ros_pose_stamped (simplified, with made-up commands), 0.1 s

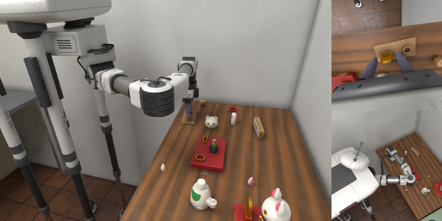R 574 142 53, 0 0 -100, -3 100 0, 54. Base. Camera 677 -744 531, -21 86 -47, 98 21 -4
pose: {position: {x: 0.5740, y: 0.1418, z: 0.0531}, orientation: {x: -0.013, y: 1.000, z: 0.001, w: 0.002}}
gripper: {position: 0.0543}
base: {forward: 0.0000, left: 0.0000, turn_left: 0.000}

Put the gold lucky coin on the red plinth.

pose: {position: {x: 0.5739, y: 0.1418, z: 0.0466}, orientation: {x: -0.013, y: 1.000, z: 0.001, w: 0.002}}
base: {forward: 0.0001, left: 0.0000, turn_left: 0.000}
